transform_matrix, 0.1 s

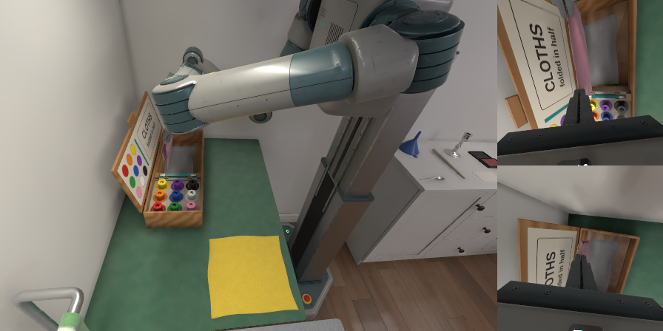R 573 -330 990, 37 0 -93, -93 0 -37, 2. L 573 -154 991, 37 1 -93, -93 0 -37, 2. Camera 429 639 1546, -17 -74 -65, -98 13 12
right matrix: 0.002 -0.929 0.371 0.573 -1.000 -0.002 0.001 -0.330 0.000 -0.371 -0.929 0.990; gripper: 0.002
left matrix: 0.003 -0.930 0.368 0.573 -1.000 -0.001 0.006 -0.154 -0.005 -0.368 -0.930 0.991; gripper: 0.002

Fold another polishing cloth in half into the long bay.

right matrix: 0.001 -0.944 0.329 0.591 -1.000 -0.002 -0.001 -0.340 0.001 -0.329 -0.944 0.960; gripper: 0.003
left matrix: 0.004 -0.944 0.330 0.591 -1.000 -0.003 0.002 -0.165 -0.001 -0.330 -0.944 0.961; gripper: 0.003
